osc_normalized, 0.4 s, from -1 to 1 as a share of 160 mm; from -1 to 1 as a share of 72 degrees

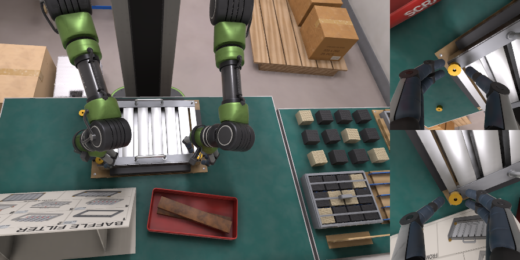R 476 -151 60, -1 1 -100, 32 95 1, 39, tips 0 -28 145, 12 28 146, -12 27 147. L 472 159 60, 0 1 -100, -60 -80 -1, 38, tips 0 29 146, 12 -27 146, -12 -27 147. Base. Camera 787 3 877, -44 16 -88, 9 99 14

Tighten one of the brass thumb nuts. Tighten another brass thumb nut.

[0.005, 0.003, 0.001, 0.008, -0.001, 0.651, 0.46, 0.000, 0.025, 0.007, 0.000, -0.023, 0.007, 0.000, -0.029, 0.000, 0.009, 0.002, 0.005, 0.002, 0.002, 0.651, 0.48, 0.000, -0.037, 0.000, 0.000, 0.031, 0.007, 0.000, 0.031, 0.000, 0.000, 0.000, 0.000]
